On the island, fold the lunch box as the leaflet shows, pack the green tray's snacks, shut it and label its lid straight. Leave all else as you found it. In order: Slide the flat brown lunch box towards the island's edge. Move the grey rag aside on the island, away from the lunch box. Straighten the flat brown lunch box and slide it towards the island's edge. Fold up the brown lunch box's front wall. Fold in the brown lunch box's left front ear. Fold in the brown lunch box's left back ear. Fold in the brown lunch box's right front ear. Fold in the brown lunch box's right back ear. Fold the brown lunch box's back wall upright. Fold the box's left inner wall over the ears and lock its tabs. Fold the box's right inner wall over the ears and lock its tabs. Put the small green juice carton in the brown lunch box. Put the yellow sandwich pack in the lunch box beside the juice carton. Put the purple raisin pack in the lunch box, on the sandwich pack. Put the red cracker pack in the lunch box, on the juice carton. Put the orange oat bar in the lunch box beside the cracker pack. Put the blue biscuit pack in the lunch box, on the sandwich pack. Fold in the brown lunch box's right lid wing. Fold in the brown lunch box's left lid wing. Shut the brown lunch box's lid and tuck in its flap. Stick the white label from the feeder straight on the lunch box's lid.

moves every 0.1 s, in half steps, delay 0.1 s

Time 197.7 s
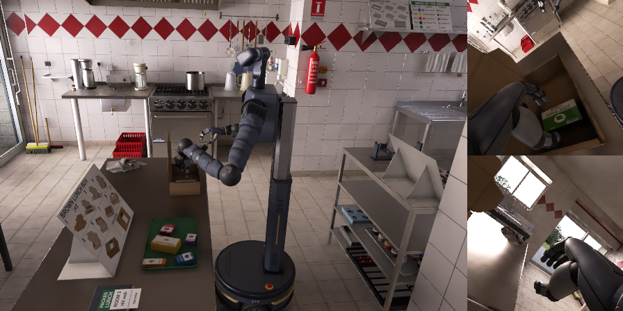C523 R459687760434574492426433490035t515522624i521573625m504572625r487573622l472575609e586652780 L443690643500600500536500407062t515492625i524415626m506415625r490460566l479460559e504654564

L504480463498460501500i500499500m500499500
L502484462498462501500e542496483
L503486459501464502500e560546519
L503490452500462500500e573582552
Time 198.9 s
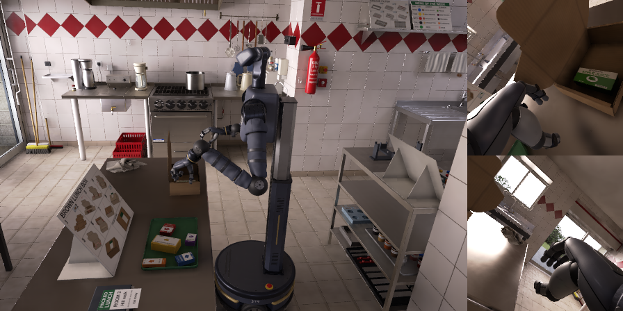C523 R460687760434574492426433490035t515522624i521573625m504572625r487573622l472575609e586652780 L445685606498600500594502467065t515493625i524413626m506413625r490460566l479460559e535677585

L499504442488490501500e498514526
L496502459481508501500e488510521
L495502472476522500500e486502505
L496502476473528500500
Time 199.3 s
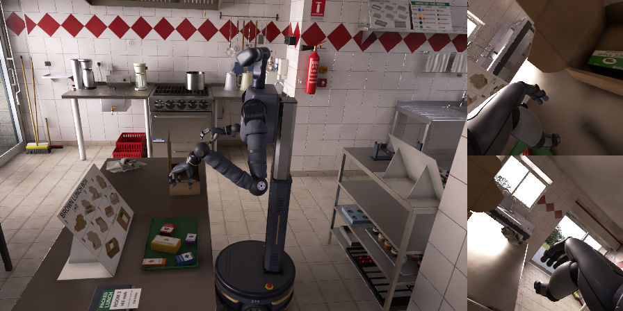C523 R460687760434574492426433490035t515522624i521573625m504572625r487573622l472575609e586652780 L444685596497599488593499464065t515493625i524413626m506413625r490460566l479460559e534679589

L497502478473530500500
L498500477476530500500
L497500475476530500500t500501500i500499500m500499500
L496500476476530500500
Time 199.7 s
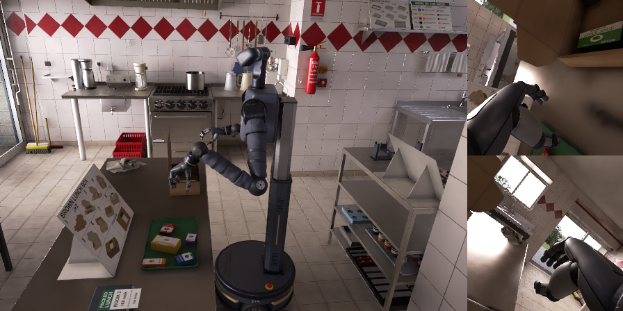C523 R460687760434574492426433490035t515522624i521573625m504572625r487573622l472575609e586652780 L443685590493595470583489446066t515494625i524413626m506413625r490460566l479460559e533674581

L494500477477530499500
L494498477476530497500
L494498475474528498500
L494498475476528500500
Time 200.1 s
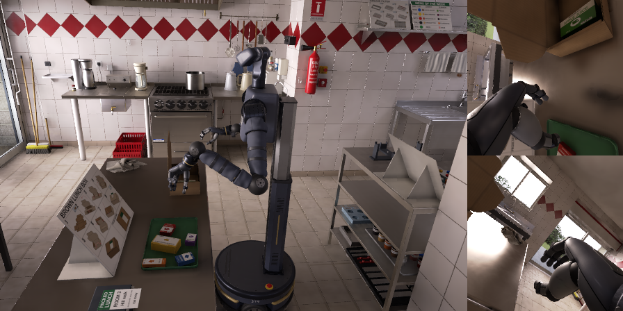C523 R459687760434574492426433490035t515522624i521573625m504572625r487573622l472575609e586652780 L442685584486588455569477432067t515494625i524412626m506412625r490460566l479460559e533669574

L494498475477530499500
L494496477478530496500
L493496476478530496500
L493496476476530497500
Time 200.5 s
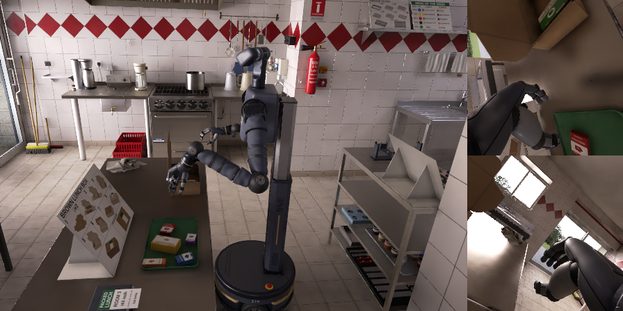C523 R460687760434574492426433490035t515522624i521573625m504572625r487573622l472575609e586652780 L440684579476580445552463423067t515494625i524412626m506412625r490460566l479460559e532663567

L493498476476530497500
L493498476478530496500
L493496476478532496500
L493496476478532496500
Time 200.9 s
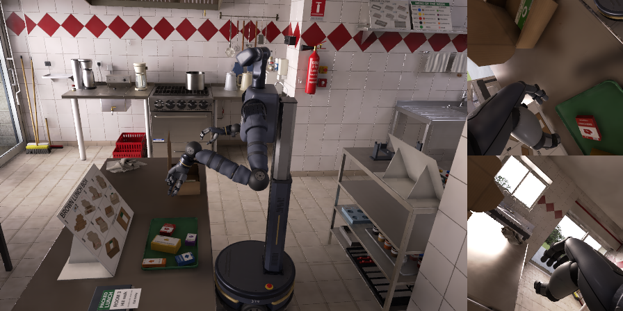C523 R460687760434574492426433490035t515522624i521573625m504572625r487573622l472575609e586652780 L438683573464570439533448421067t515494625i524412626m506412625r490460566l479460559e532656561

L492496479478530496500
L492496479479530495500
L491496477479530495500
L491496477478530493500
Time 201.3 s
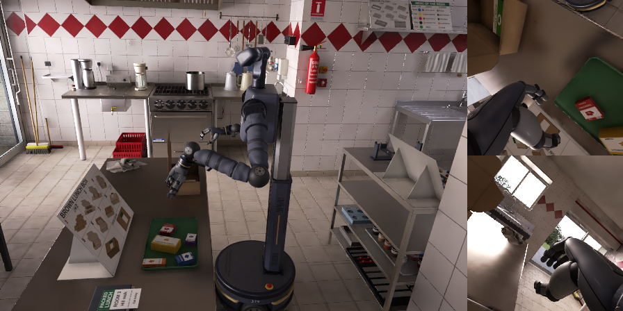C523 R460687760434574492426433490035t515522624i521573625m504572625r487573622l472575609e586652780 L436682568452562437513435426067t515494625i524412626m506412625r490460566l479460559e531650556

L493496480479530495500
L496498488488518496500
L499500496496506498500
hold
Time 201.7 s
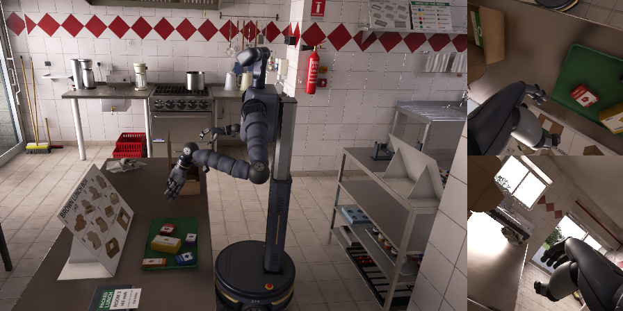C523 R460687760434574492426433490035t515522624i521573625m504572625r487573622l472575609e586652780 L435681565445557439501427431067t515494625i524412626m506412625r490460566l479460559e531645554

hold
hold
L496498491492512499500t500501500i500499500m500499500e498480490
L493498483482526495500
L491498480478532493500
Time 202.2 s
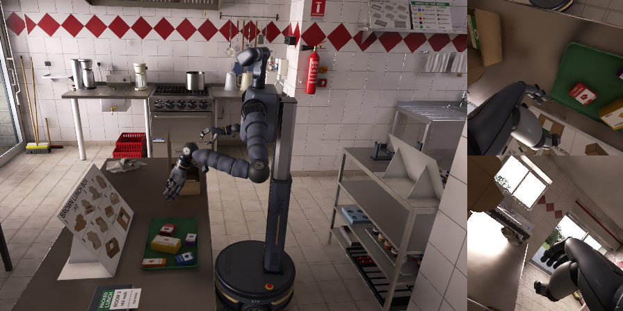C523 R460687760434574492426433490035t515522624i521573625m504572625r487573622l472575609e586652780 L434681564441554440493423436068t515495625i524412626m506412625r490460566l479460559e530642552

L491498480480532492500
L491498480480532492500
L493498480480532492500
L495498482480530492500
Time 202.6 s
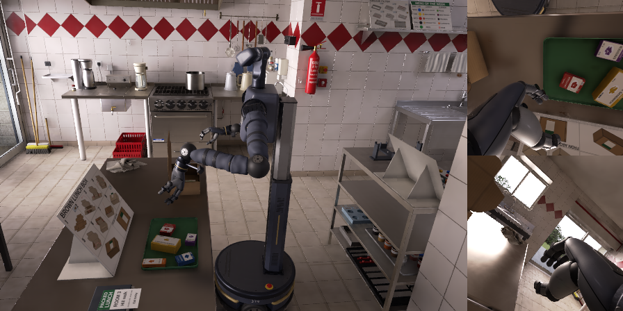C523 R459687760434574492426433490035t515522624i521573625m504572625r487573622l472575609e586652780 L431680560430549448475415453068t515495625i524412626m506411625r490460566l479460559e529635549

L493500480479530490500
L492500481480532489500
L491500484481532491500
L493500483480532489500
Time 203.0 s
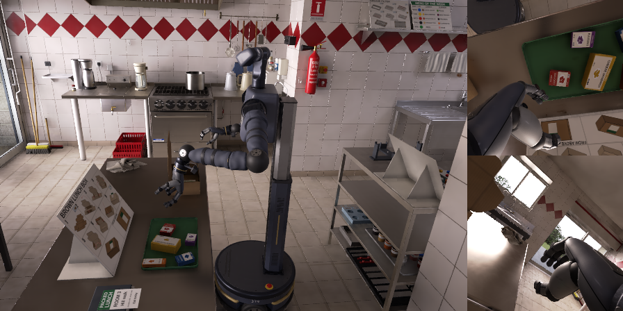C523 R459687760434574492426433490035t515522624i521573625m504572625r487573622l472575609e586652780 L429680556423548458460412474068t515495625i524412626m506411625r490460566l479460559e528628546

L495502482480532489500t500501500
L495502482480530489500
L496504483482530488500
L495502482482532488500
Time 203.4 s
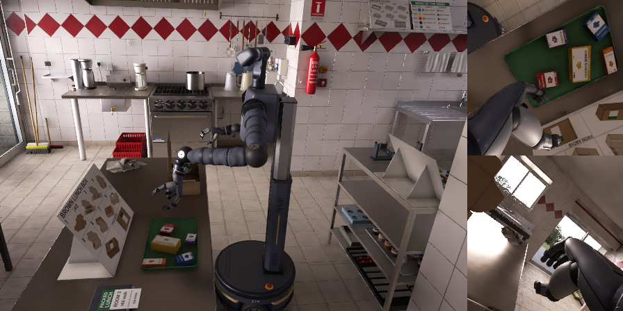C523 R460687760434574492426433490035t515522624i521573625m504572625r487573622l472575609e586652780 L428681553418549470449414497069t515495625i524412626m506411625r490460566l479460559e526621545

L496504483482532488500
L496504483482530488500
L497504482482530488500i500499500m500499500e492484499
L497504482481532487500e496486498
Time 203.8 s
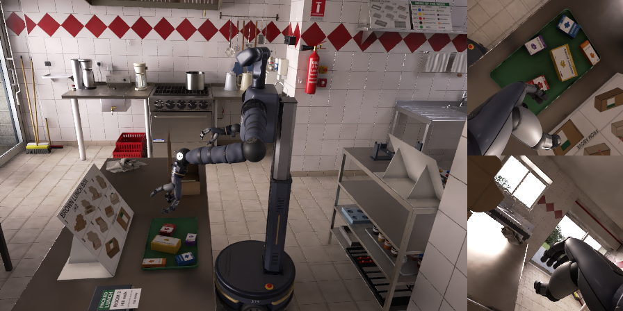C523 R459687760434574492426433490035t515522624i521573625m504572625r487573622l472575609e586652780 L427682549417553482444420521069t515495625i524411626m506411625r490460566l479460559e524616544

L499506484482532485500
L499506484482530485500
L499506484482530485500
L500508483482530485500
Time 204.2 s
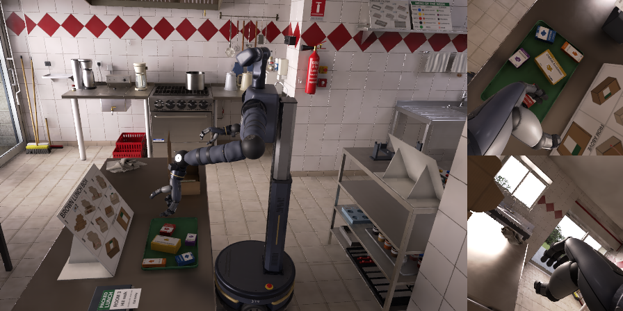C523 R459687760434574492426433490035t515522624i521573625m504572625r487573622l472575609e586652780 L427683546421561494444431545070t515495625i524411626m506411625r490460566l479460559e522613544

L502508482482530485500
L502508482484530484500
L502508482484530484500
L503510483484530484500
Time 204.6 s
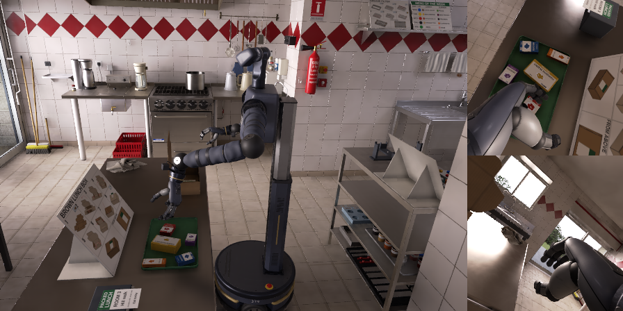C523 R460687760434574492426433490035t515522624i521573625m504572625r487573622l472575609e586652780 L427686543428569504449444565070t515495625i524411626m506411625r490460566l479460559e522613544

L503508481483530483500
L505510482483530483500
L505508482485530481500t500501500
L506510481485530481500
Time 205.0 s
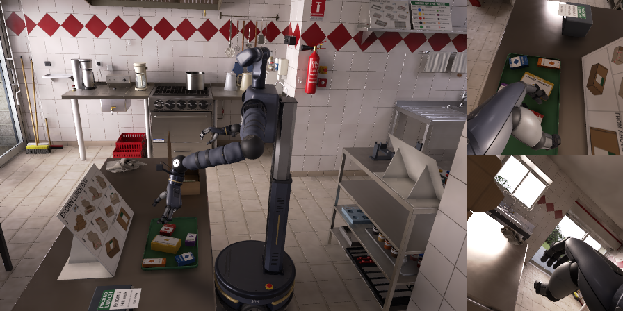C523 R460687760434574492426433490035t515522624i521573625m504572625r487573622l472575609e586652780 L429688539440579510459459581070t515496625i524411626m506411625r490460566l479460559e522614544

L505510479485530481500
L507510478485528481500
L508508480485528481500
L510508479486528480500
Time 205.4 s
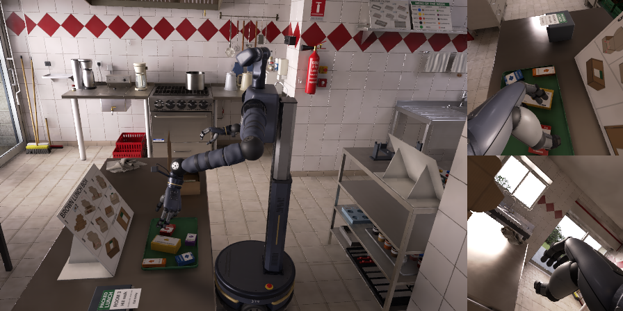C523 R459687760434574492426433490035t515522624i521573625m504572625r487573622l472575609e586652780 L431691535454588512474473593070t515496625i524411626m506411625r490460566l479460559e522615544

L508508477485530479500
L508508477485530479500
L511508478485528479500i500499500m500499500
L510508476486528480500
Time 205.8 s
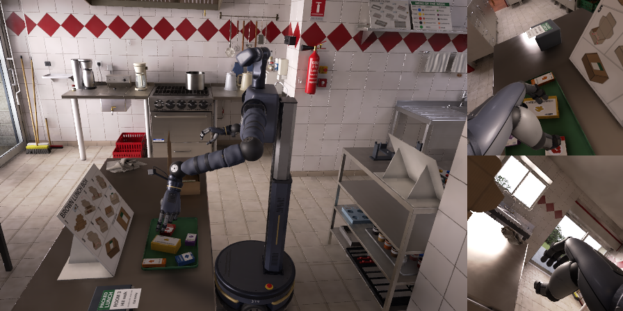C523 R459687760434574492426433490035t515522624i521573625m504572625r487573622l472575609e586652780 L434693530471595511492486599071t515496625i524411626m506410625r490460566l479460559e521616544

L512506475485528479500
L513506476487528478500
L512506475487526478500
L513506474487526478500
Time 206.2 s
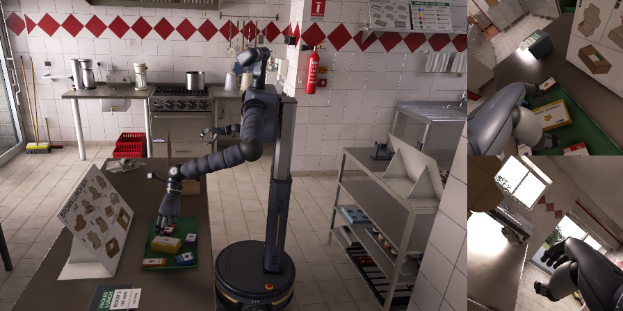C523 R460687760434574492426433490035t515522624i521573625m504572625r487573622l472575609e586652780 L437694524489599505511496599071t515496625i524410626m506410625r490460566l479460559e521617544

L513504474488526479500
L509500484492516486500
hold
L500500500
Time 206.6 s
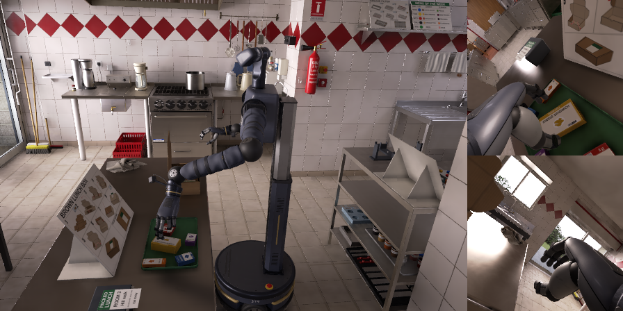C523 R460687760434574492426433490035t515522624i521573625m504572625r487573622l472575609e586652780 L439695520500600500523500597071t515496625i524410626m506410625r490460566l479460559e521617544

hold
L500504500
L499526498
L496548498
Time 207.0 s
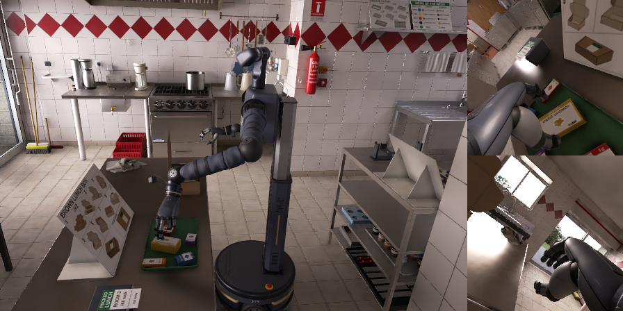C523 R460687760434574492426433490035t515522624i521573625m504572625r487573622l472575609e586652780 L439697520500600500523500597071t515496625i524410626m506410625r490460566l479460559e520619545

L497548500
L499536498
L502528499
L501524502
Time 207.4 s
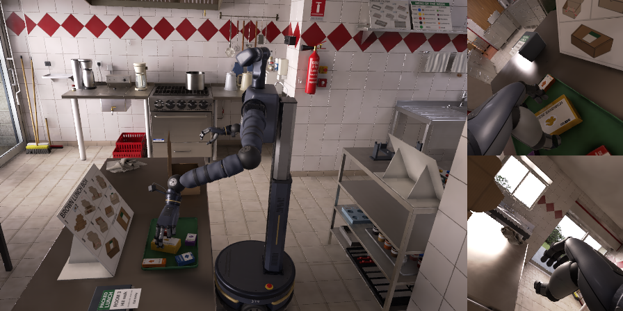C523 R459687760434574492426433490035t515522624i521573625m504572625r487573622l472575609e586652780 L439706520500600500523500597071t515496625i524410626m506410625r490460566l479460559e520627546

L500524500
L498524501
L498514501
L500504500
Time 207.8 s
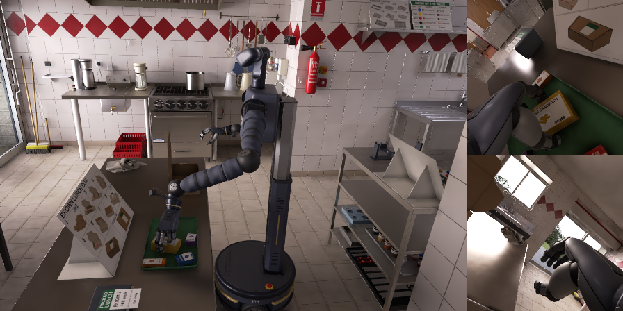C523 R459687760434574492426433490035t515522624i521573625m504572625r487573622l472575609e586652780 L438710520500600500523500597071t515496625i524410626m506410625r490460566l479460559e519630547

hold
Lt500498500i500502500m500502500
Lt500496500m500503500r500500499
Lt500498500m500502500
Lt500494500i499503500m500503500
Lt500498500i500503500
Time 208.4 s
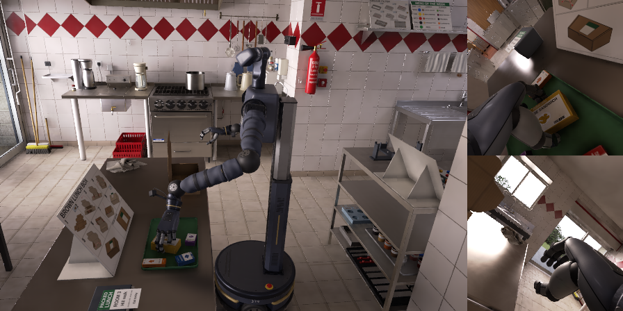C523 R459687760434574492426433490035t515522624i521573625m504572625r487573622l472575609e586652780 L439710520500600500523500597065t515493625i524412626m506413625r490460566l479460559e519630547

Lt500496500i500502500m500503500
Lt500499500i500502500m500503500
Lt500497500
Lt500490499i500506500m500505499r500499498l500500498
Lt500498500i500501500m500502500r500499500l500501500
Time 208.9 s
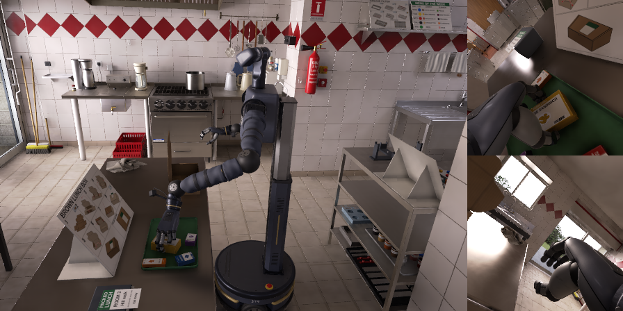C523 R459687760434574492426433490035t515522624i521573625m504572625r487573622l472575609e586652780 L439710520500600500523500597055t515487624i524417626m506417625r490460565l479460559e519630547

Lt500493500i500504500m500504500r500500499l500500499
Lt500491499i500505499m500506499r500500497l501500497
Lt500488499i499506500m500507499l501499497
Lt501483497i499508499m500509498r500500497
Lt501483497r500500497l500499498
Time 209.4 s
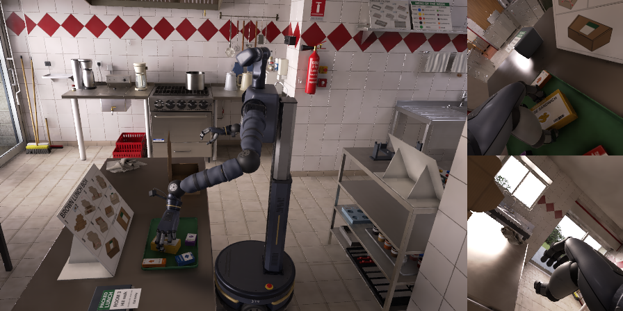C523 R459687760434574492426433490035t515522624i521573625m504572625r487573622l472575609e586652780 L439710520500600500523500597051t515485624i523419625m507419625r490460561l479460555e519630547

Lt501481497i499511499m499512498l500500498
L500498500t501482497i500510499m499511498r500499497l500499498
L500490500t501483497i500509499m500510498r500499497l500499498
L500480500t501485498i500508500m500509499l500499498
L500468500t500486498i499507500m500508499r500499498l500499498
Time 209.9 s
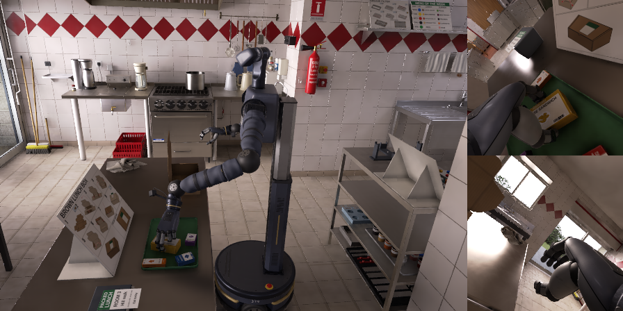C523 R459687760434574492426433490035t515522624i521573625m504572625r487573622l472575609e586652780 L439709520500600500523500597050t515485624i524419625m506420625r490459558l478459552e519629547

L500460500t500487499i499506500
L500452500t500488498m500507498r500499499
L500452500t500489498r500499499
L501468502m500506499
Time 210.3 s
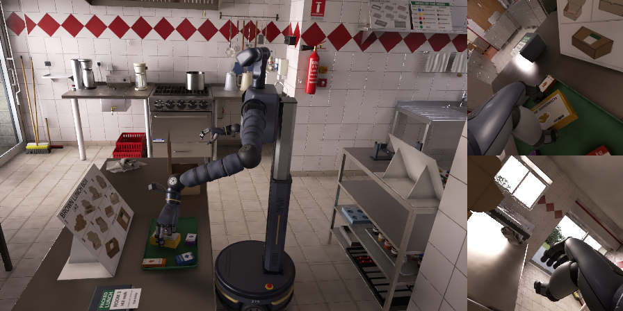C523 R459687760434574492426433490035t515522624i521573625m504572625r487573622l472575609e586652780 L438700520500600500523500597051t515486624i523420626m506420625r490458556l478458551e520621545

Lt501487499i500505499
L500498500
hold
hold
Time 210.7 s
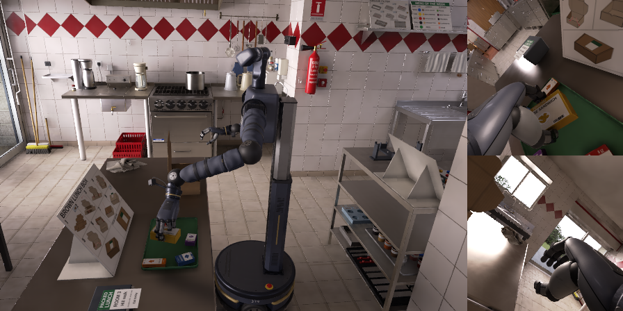C523 R459687760434574492426433490035t515522624i521573625m504572625r487573622l472575609e586652780 L439698520500600500523500597051t515486625i524419625m507419625r490457556l478458551e520620545

hold
L501490519500506500500
L503480539497514500500
L505478560497520500500
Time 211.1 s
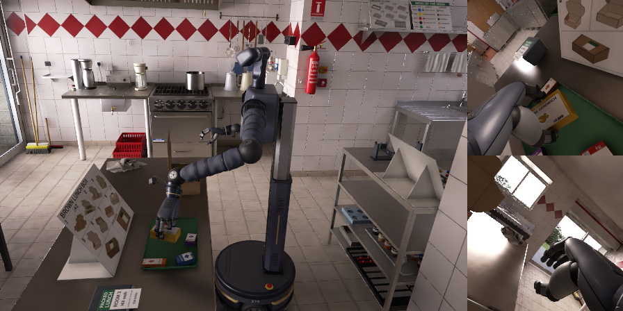C523 R459687760434574492426433490035t515522624i521573625m504572625r487573622l472575609e586652780 L439696524500600499528501596051t515486625i524419625m507419625r490457556l478458551e521616544

L508482577499522498500
L508484595500526500500
L509486604500528500500
L509488606500526500500
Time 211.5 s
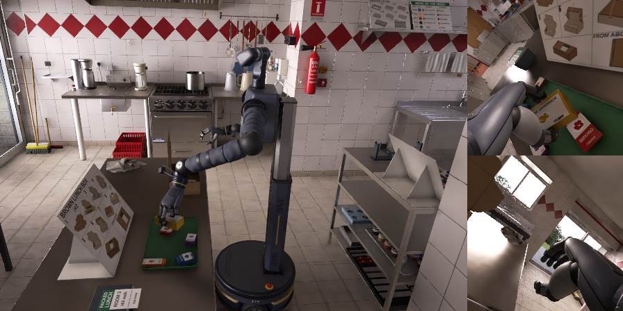C523 R459687760434574492426433490035t515522624i521573625m504572625r487573622l472575609e586652780 L440692543500600498545502589051t516486625i524419625m507419625r490457556l478458551e521609543

L509492606502524499500
L509492606502524499500
L509492606502522499500
L507492607501522502500
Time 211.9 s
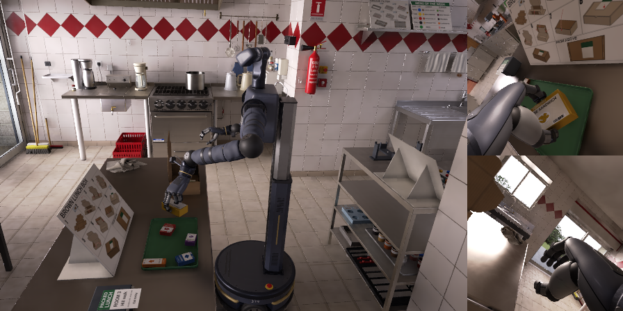C523 R459687760434574492426433490035t515522624i521573625m504572625r487573622l472575609e586652780 L442690566500600498560501580051t516486625i524419625m507419625r490457556l478458551e521616544

L507494607501520502500e497590519
L504494607500520500500e487596526
L504492607499520498500e475594534
L502490608500520500500
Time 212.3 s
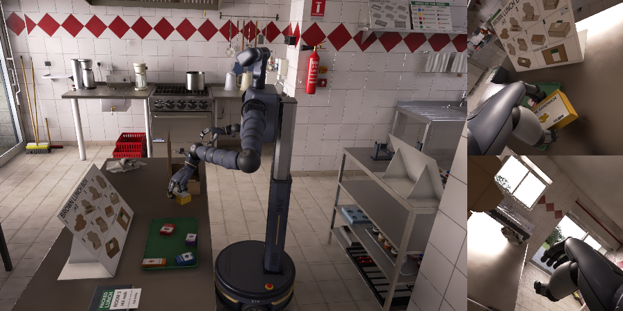C523 R460687760434574492426433490035t515522624i521573625m504572625r487573622l472575609e586652780 L443689589499600498571502570051t516486625i524419625m507419625r490457556l478458551e518635549

L502492608500518500500
L501492609499518498500e441566549
L498492609499520498500e422536545
L497494607497520500500e411514543
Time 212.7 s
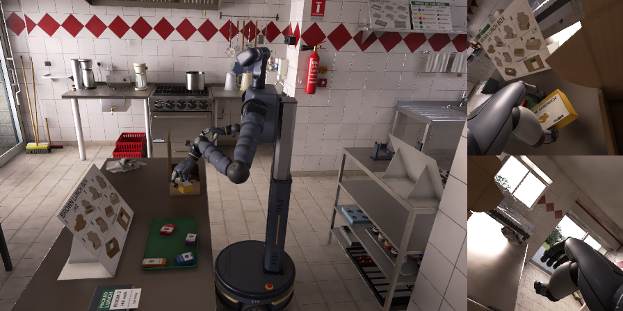C523 R460687760434574492426433490035t515522624i521573625m504572625r487573622l472575609e586652780 L443687612499600497581502559051t516486625i524419625m507419625r490457556l478458551e505649559

L497496607499520498500e407508548
L497498607499522498500e410508556
L494502607499522498500e417510563
L494506607499524498500e423508568
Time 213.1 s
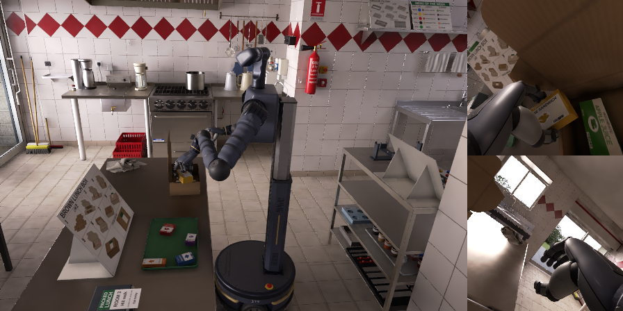C523 R459687760434574492426433490035t515522624i521573625m504572625r487573622l472575609e586652780 L442687635499600495589503546051t516486625i524419625m507419625r490457556l478458551e486651572

L492510608502526499500e425494567
L493518605503526498500e427480563
L492526601503526498500e432472563
L491536589504524499500t501488498m499507498e440468557
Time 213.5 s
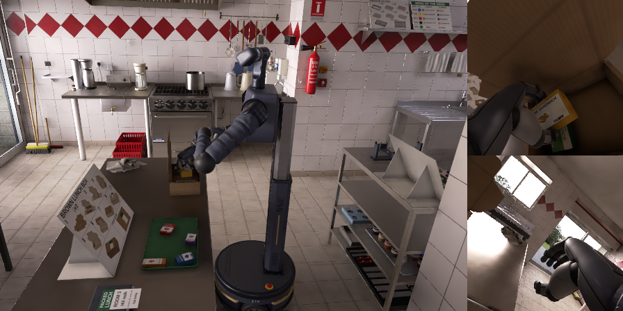C523 R459687760434574492426433490035t515522624i521573625m504572625r487573622l472575609e586652780 L440691658500600496596501528051t516486625i524419625m507419625r490457556l478458551e470648586

L491544577504522499500e448466548
L493548556506516498500e460468538
L496546537506512498500e473474528
L499542520t500486499i500506500m500507499e489492515
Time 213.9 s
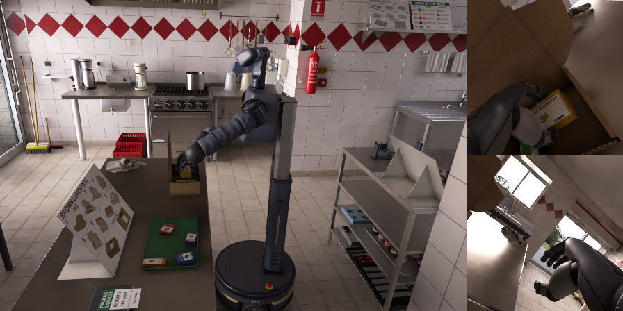C523 R459687761434574492426433490035t515522624i521573625m504572625r487573622l472575609e586652780 L439701671500600499599500515051t516486624i524419625m506420625r490457556l478458551e461641595

L500536510503504500500
L500530503
L500522500t500487498
L502520499
